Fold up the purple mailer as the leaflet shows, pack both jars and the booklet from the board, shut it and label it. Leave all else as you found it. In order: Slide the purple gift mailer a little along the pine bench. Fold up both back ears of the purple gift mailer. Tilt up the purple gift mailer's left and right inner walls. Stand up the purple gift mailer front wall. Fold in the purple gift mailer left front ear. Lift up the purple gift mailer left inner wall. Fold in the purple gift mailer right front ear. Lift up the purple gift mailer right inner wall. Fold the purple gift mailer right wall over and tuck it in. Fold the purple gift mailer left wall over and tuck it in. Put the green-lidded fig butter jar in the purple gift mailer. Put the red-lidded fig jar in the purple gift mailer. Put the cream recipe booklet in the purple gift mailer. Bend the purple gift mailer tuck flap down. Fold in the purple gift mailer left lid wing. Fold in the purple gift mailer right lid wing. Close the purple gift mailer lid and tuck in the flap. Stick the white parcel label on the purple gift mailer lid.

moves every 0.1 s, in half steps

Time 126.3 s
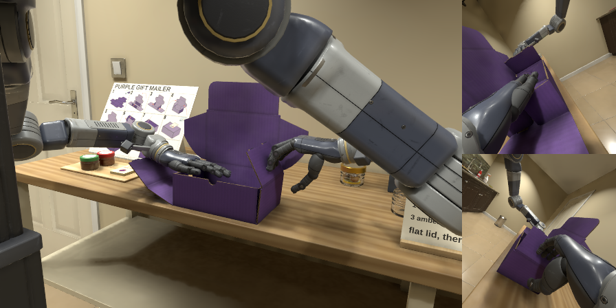C513 R531556438448581527428441537055t515512624i521582625m504582625r487583622l472584610e562527343 L479577463535588468418546534029t554395573i527357596m504347602r483355597l461378586e383537443

R459514520500500500500 L496514491496500501500l500499499
R457512520496500491500 L496508491494500499500t504502501l499499499
R456510521492500481500 L496504491494502499500
R456510521486500475500m500503501e521468528 Lt502501501l499500499
R459512518485500473500r500499500e524460531 L497506495t500500501l500499499
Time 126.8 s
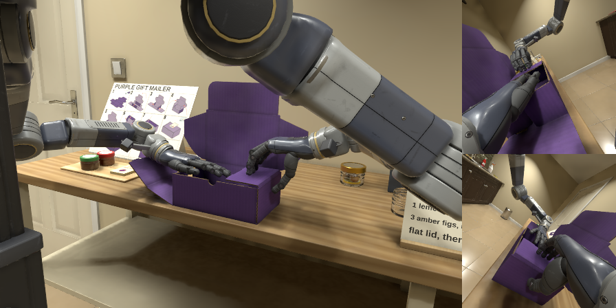C513 R520560443459589521421454541055t515512624i521582625m504582625r487583622l472584610e564525348 L478577462534587465417546533030t557397574i527357596m504347602r483355597l460377585e383537443

R476510510488500476500 Lt498500500l500500499
R490508502491500479500t500503500i500499500r500495500l500496500 Lt495498500l500500501
R494512499492500481500t501510500i500497500m500499500r500495500l500495500
R496512501492500483500t501510500i500496500m500498500 Lt497499500
R496512501493500487500 Lt497499499
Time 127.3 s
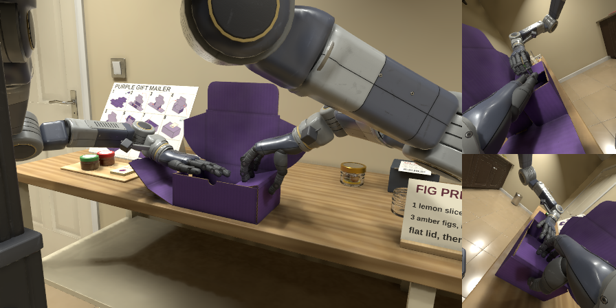C513 R519562444476596512414473544053t515514624i521580625m504582625r487577622l472579610e568517353 L478577462535587465418546533028t552395574i527357596m504347602r483355597l460377585e383537443

R498514499493500489500m500497500 Ll500501501
R498516499496500491500 Lt498499500
R498516499496500493500
R500516498497500495500m500501500e504490509 Ll500499499
R501516498499500494500t500507499i500496500m500498500r500497500l500497500e502494508
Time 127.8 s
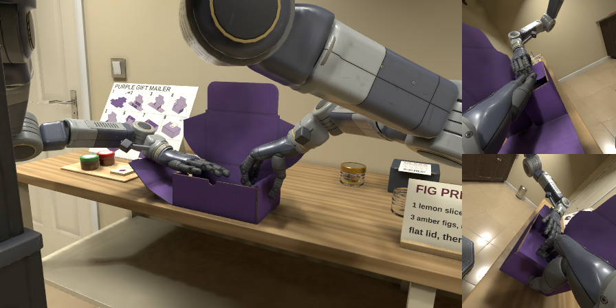C513 R520566443484598509413482545047t515517624i521578625m504580625r487577622l472579610e569514356 L478577462535587465418546533027t550394574i527357596m504347602r483355597l460377585e383537443

R503516495501500496500e499504496 Lt500501500l500500499
R503516495505500497500i500496500m500497500r500497499l500497500e496510493 Lt501501501l501501501
R505518495506502499500t500507500i500496500m500497500r500497499l501497500 Lt500500501l501500499
R505516495508502498500t500507499i500496499 Ll500500499
R505514495508502498500t500508499i500495499m500497499r500497500l500497500 Lt499500500
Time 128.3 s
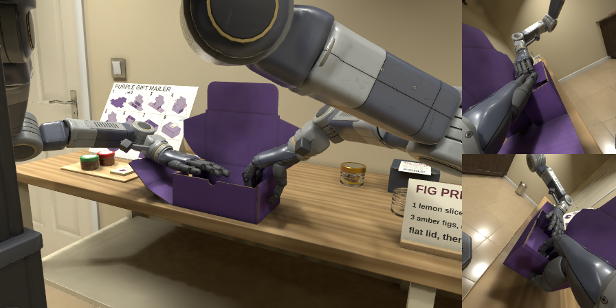C513 R521570443487598514413482545036t515524623i521573625m504576625r488572621l473574610e569516353 L478577462535587465418546533028t551395575i527357596m504347602r483355597l460377585e383537443

R504512493508502498500t500508498i500494499m500496499r500497500l500497500 Lt500501500l499499499
R505510495508500498500t501508499i500494500 Lt502501500l500498498
R505508495508500498500t501508499i500494500m500497500r500498500l500498500 Ll500499499
R505506495508502498500t501508499i500494499m500497500r500498500l500498500
R503506495508502498500t501509499i500493499m500496500r500497500l500497500 Ll500501501
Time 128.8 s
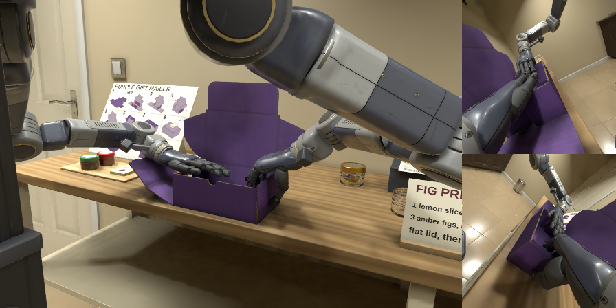C513 R522571442489597521413480545023t515531623i521568625m504570624r488568621l472570610e568519348 L478577462535587465418546533029t552395574i527357596m504347602r483355597l460376583e383537443

R503506495508502498500t501509498i500492498m500496500r500497500l500497500 Lt499500500l500500501
R505506495508502500500t501510498i499490498m500496500r500497500l500497500
R505504495508500508500t501511497i499489497m500496499l500497500 Ll500502502
R505502497508500515500t502512497i499488497m500495499r500496499 Ll500501502
R505500497508500517500t502513496i500487496m500494498l500498500 Ll500502502
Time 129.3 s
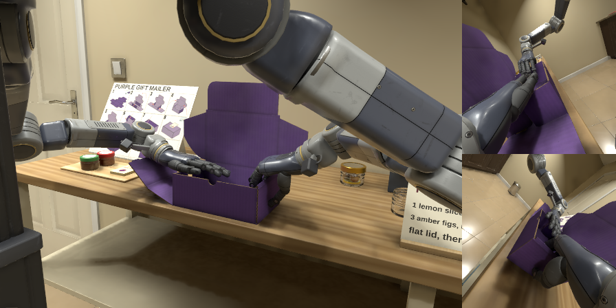C513 R523572441483595528415472544017t514534622i521566625m504567625r487567622l472567610e565523343 L478577462535587465418546533028t551395574i527357596m504347602r483355597l460377585e383537443

R505500497510500516500t503514496i500486496r501495499l500497499e484524485
R503498497510500516500t503515495i500486496m500494498
R503496497508502517500t503516495i499486496r500495498
hold
Rt503518494i499486495m500494498r500494498 Lt500500499l500499499
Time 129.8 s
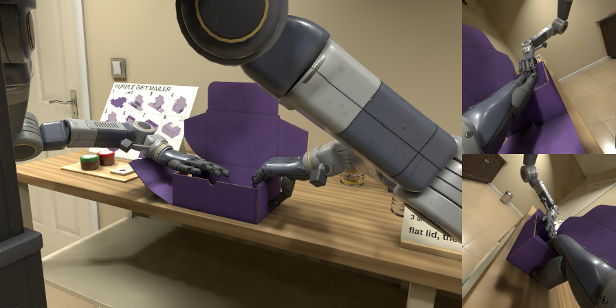C513 R523571441473591533418460542015t514535622i521564625m504565625r487566621l472568609e561529340 L478577462535587465418546533028t551395574i527357596m504347602r483355597l460378586e383537443

Rt504519493i499485495r501495498
Rt504520492i499485494
Lt503501500
Rt502510497i500493498m500497499r500498499l500498500
Rt500499500i501500500m500501500r499500500l500501500 Lt504501501
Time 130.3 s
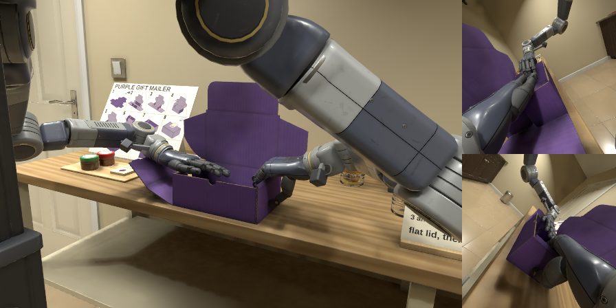C513 R523571441473591533418461542015t514535622i521564625m504565625r488566621l472568610e561528340 L478577462535587465418546533028t551395573i527357596m504347602r483355597l460377585e383537443

R500498500499502496500i500501500 Lt502501501l500499499
R498500500494500485500
R496504501491500478500t500501500r500499500l500499500 Lt499500500
R494506501488502476500i500498500
R496504499490500484500i500497500m500498500r501499500
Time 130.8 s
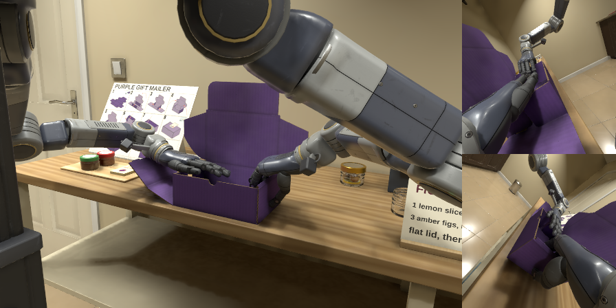C513 R523572441488596526414477545019t514533623i521566626m504567625r487567622l472568610e566522344 L478577462534587465418546533029t551395574i527357596m504347602r483355597l460376584e383537443

R498502499496500493500t500502500
Ll500501501
Rt501499501m500499500r500499500l500498500
Rt502510497i500490497m500496499r500494500l500494500
Rt504525490i500483494m501492497
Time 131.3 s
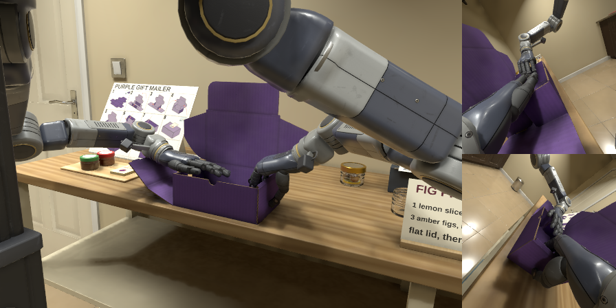C513 R523572441490596525413479545015t515534623i521563625m504565625r488564622l472564610e567521345 L478577462534587465418546533029t551395574i527357596m504347602r483355597l460377585e383537443

Rt505534483i499479492m501490496r500494498
Rr500493498l501496499
Ri499482493m500492497
Rt505529486l501496499 Ll499500500
Rm500494498r501494498
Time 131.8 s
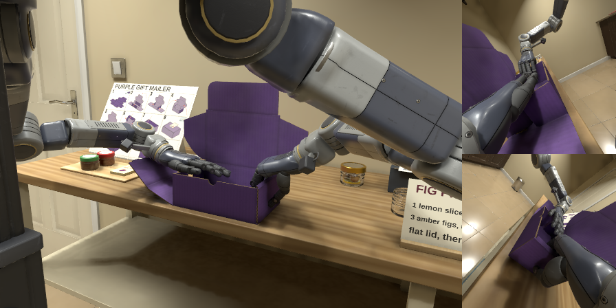C513 R524572441490596525413480545007t514538622i520559624m504560624r487561622l472562609e567521344 L478577462534587465418546533029t551395574i527357596m504347602r483355597l460377585e383537443

R496498501500500502500t505529485e500498502
R496498501504500509500e495508495
R498496499508502515500
R498494499508502519500 Ll501500500
R500494500508500519500
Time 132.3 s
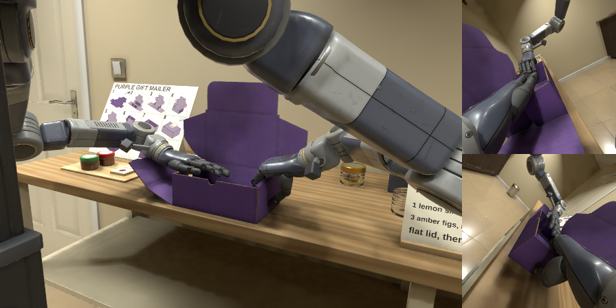C513 R524572441481594529415469543006t514539621i520559624m504561624r488561622l473564610e565524342 L478577462535587465418546533029t551395574i527357596m504347602r483355597l460377585e383537443

R500494500510502518500
R500494500510502516500
R500492500507502513500
Ri500485494m500495498l500495499
hold
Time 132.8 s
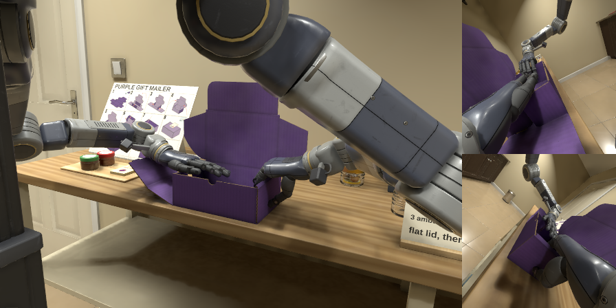C513 R523572441475592531417463542008t514537622i520559624m504560624r488561622l473565610e562528341 L478577462535587465418546533029t551395574i527357596m504347602r483355597l460377585e383537443

hold
R500506500502502501500t504529486i500486495m500496498 L499504494
R498518500501502498500t504527487i500488495
R498526499501502498500t504525489i500489496m500497498 L499504496t501500500
R498534499500502500500t503524490e492512502
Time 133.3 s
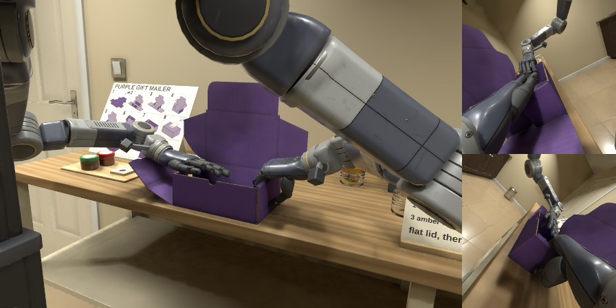C513 R524573441479593531416466543006t514538621i521558624m504560624r488560622l473565609e562527341 L478577462534587465418546533028t552395574i527357596m504347602r483355597l460377585e383537443

R498540499t504523490i499487495m500496498r500496498l500497500 L500504498
R498546499t504522491i499488496 Lt499500500
Rt504521491i499489496r500497499
hold
Rm501498499 Lt501500500
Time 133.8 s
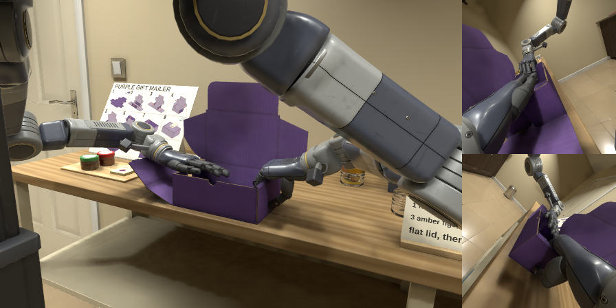C513 R524573441479593531416467543004t514539620i521557624m504559623r487560621l472566610e563526342 L478577462535587465418546533028t550395574i527357596m504347602r483355597l460377585e383536443

Rt504520492l501497499
hold
hold
R496546501i500490496l500498500 Ll499500499
R498548500
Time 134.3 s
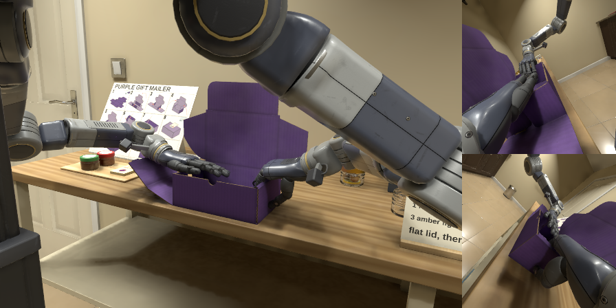C513 R524573441479593531416467544004t514539620i521557623m505559623r487560621l472566609e563526342 L478576462535587465418546533028t551395574i527357596m504347602r483355597l460377585e383537443

hold
R496548501 Ll500501501
Ll500500501
Ll501500500
Ll501500501
R496550501 Ll501500500
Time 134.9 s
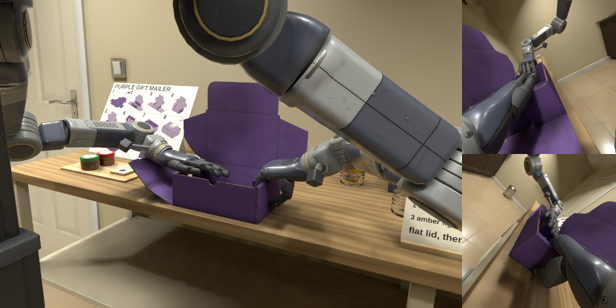C513 R524573441479593531416467544004t514540620i521558623m505559623r487561621l472567609e563527342 L478576461535587465418546533028t551395574i527357596m504347602r483355597l460377585e383537443

R496552501
hold
hold
hold
R495542503486496493500
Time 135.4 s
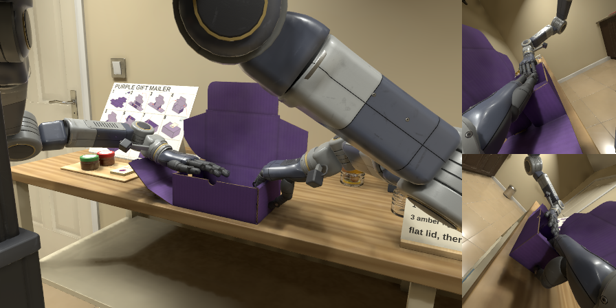C513 R524574441480593531416467544004t514540620i521558623m505560623r487561621l472567609e563527342 L478576461535587465418546533028t551395574i527357596m504347602r483355597l461377585e383537443

R493536506474496484500 Ll499500501
R492530510471496480500 Lt501501501
R490522511468498479500e523446571 Ll499500500
R490516511468498477500e517440580
R490514511470496476500l500499500 L498498500l501503503
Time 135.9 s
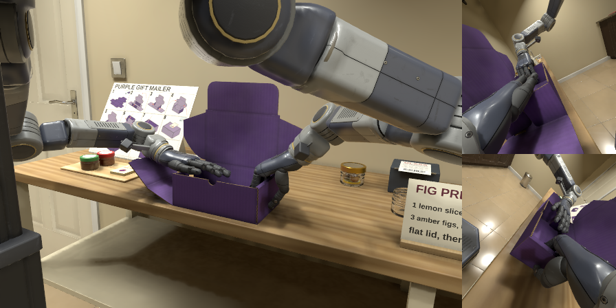C513 R524574442498600506412495547004t515540620i522558624m505560623r488560621l473564609e570511357 L478577461534587465418546533029t551395575i527357596m504347602r483355597l460378587e383537443

R493518506480498484500 L498472500l500499498
R496524499l500499500 L494444501l500497496
R501528494l500499500 L478430509502500500500t502500500e474476510
R501532494 L459432520506500499500t503500500l500497496e465470510
R501532494 L440436535508500498500t503500499e462470505
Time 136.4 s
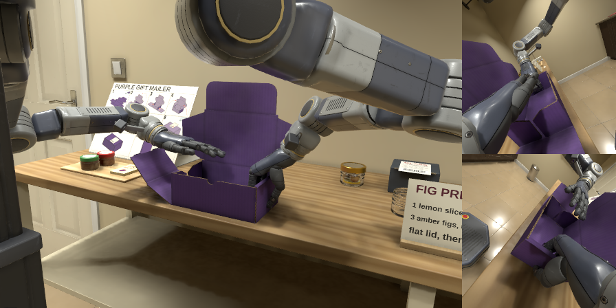C513 R523575443504600499411504546004t515539621i521558623m505559623r488559621l473563609e570508364 L474563464535588467418545534029t554396575i527357596m504347602r483355597l461379588e377532444

L428440544508500498500e461470501
L422442545510500498500e461468501
L422440545510500498500t501500500e464466502
R501524494 L422440545510502498500e468464503
L422442545510502498500t501501500e470462505
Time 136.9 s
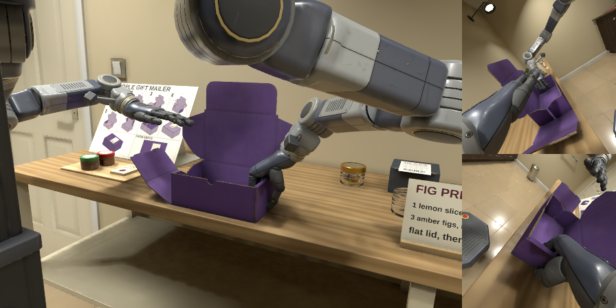C513 R523575443504600499411504546004t515539621i521558623m505559623r488559621l473562609e570508363 L453546477537590475419544538030t557396574i527357596m504347602r483355597l461379588e367523444

L422442543510500500500t499500500e473460506
L429446539508500500500t499500500e477462507
L456466525t498499500
L487490507502500500500
L502500501
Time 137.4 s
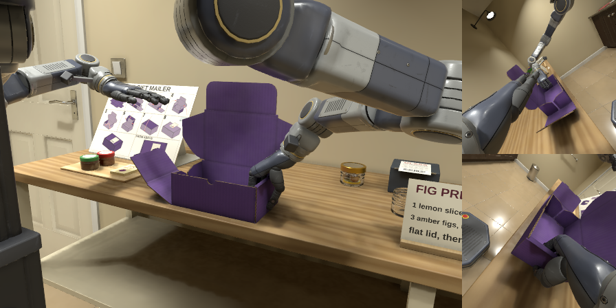C513 R523575443504600499411504546004t515539621i521558623m505559623r488559621l473562609e570508363 L438535485538590481419543541029t556396574i527357596m504347602r483355597l461379588e362516445

hold
hold
hold
L500502500
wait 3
Lt503502501i500501502l500501500
Lt518519511i498509510m500506506r500502502
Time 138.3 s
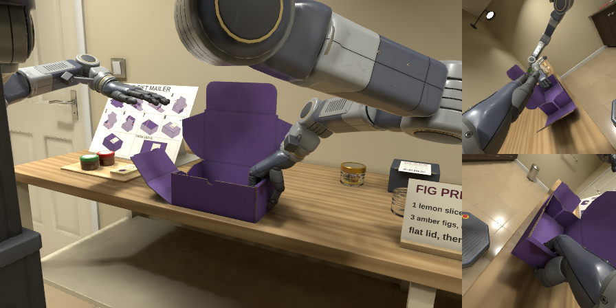C513 R523575443504600499411504546004t515539621i521558623m505559623r488559621l473562609e570508363 L438535485538591481419542541031t558398575i526357598m504347602r483355597l461381590e362516445

Lt521547530i497518518m500521516r502511511l501500500
Lt500574543i496526521m500531518r503522518l504504504
Lt456588539i496526517m500530514r504525517l508509508
Lt446569520i498519510m500522508r503520511l508511509
Lt458535504m500515503r502514506l506508506
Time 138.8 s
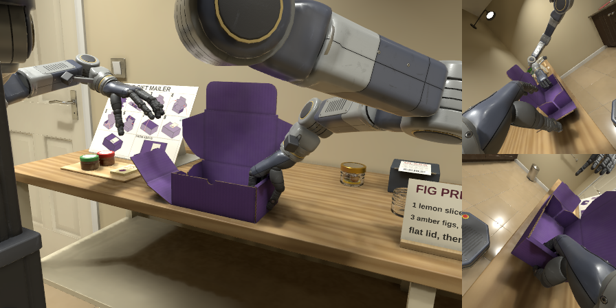C513 R523575443504600499411504546004t515539621i521558623m505559623r488559621l473562609e570508363 L438535485538591481419542541096t530501626i521392623m504387625r487385619l470392600e362516445

Lt481518497m500509501r501510503
Lt491508497
L489516507498500499500t495492500i500508501m500509500r500511501l501507504
L465546518496498493500t497484501i500512501m500513500r500513501l501509505
L459556520496498491500t499485500i500514500m500512500r500512500l501509504
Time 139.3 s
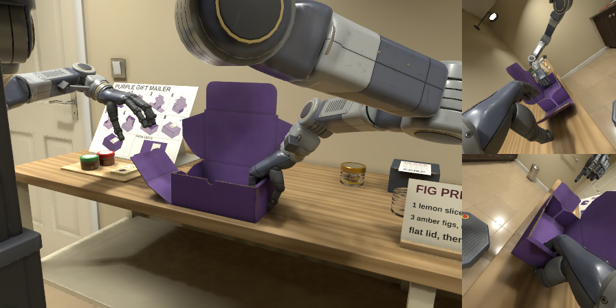C513 R523575443504600499411504546004t515539621i521558623m505559623r488559621l473562609e570508363 L434542488541589480420546539079t515498624i521405625m504404625r488403622l472402606e362518444

L476542510496498493500t500488500i500512500m500512500r500511500l500510504
L493528504497500497500t500495500i500511500m500512500r500511500l500508503
L500524500497500497500t500495500i500506500m500505500r500505500l500509502e504504499
L502520500499500496500i500504500m500505500r500505500
L501520498499500496500t500493500i500503500m500501500r500504500
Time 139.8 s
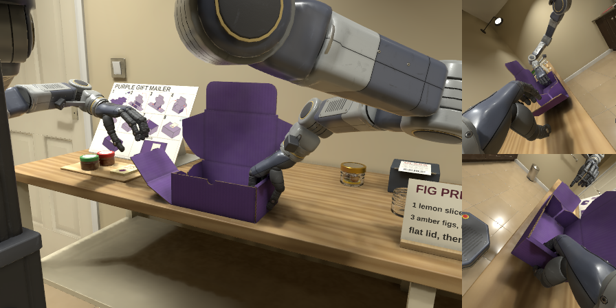C513 R523575443504600499411504546004t515539621i521558623m505559623r488559621l473562609e570508363 L432548488545586478423550538058t515489624i521417625m504415625r488414622l473416610e364522443

L501520498497500497500t500499500i500501500m500503500r500503500
L502520500497500497500
L502520500499500496500
L502520500499500496500
L502520500499500496500
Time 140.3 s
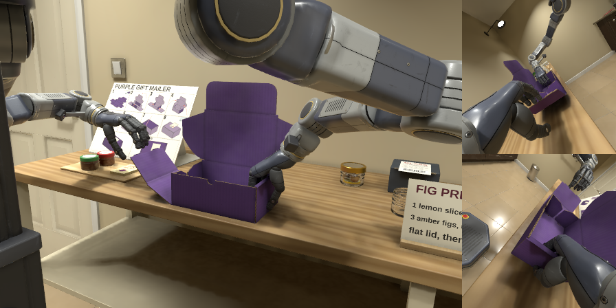C513 R523575443504600499411504546004t515539621i521558623m505559623r488559621l473562609e570508363 L433555488549584476425554537055t515488624i521418625m504418625r488417622l472416610e366525442

L502520500497500497500
L501520498497500497500
L501520498499500496500
L500520500499500496500
L500520500497500497500
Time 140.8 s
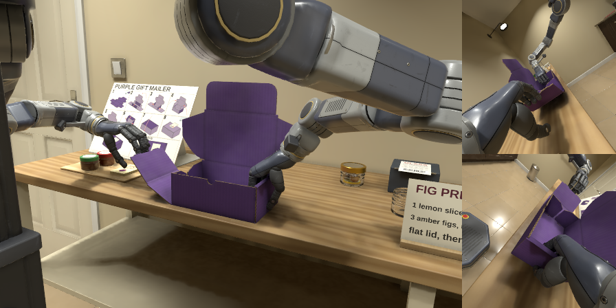C513 R523575443504600499411504546004t515539621i521558623m505559623r488559621l473562609e570508363 L433560488552581474427558536055t515488624i521418625m504418625r488417622l472416610e368527442

L502520500497500497500
L502520500499500496500
L502516500
hold
L500502500500500500500
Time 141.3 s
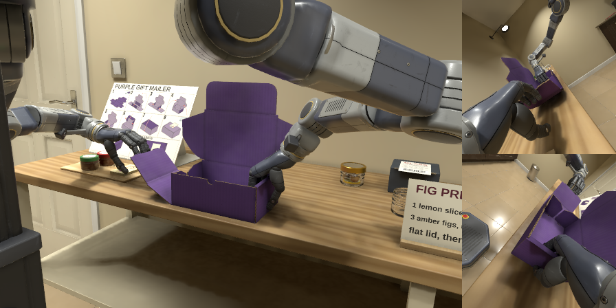C513 R523575443504600499411504546004t515539621i521558623m505559623r488559621l473562609e570508363 L433564488554580474428560536055t515488624i521418625m504418625r488417622l472416610e370529442

hold
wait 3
L500498500
hold
hold
hold
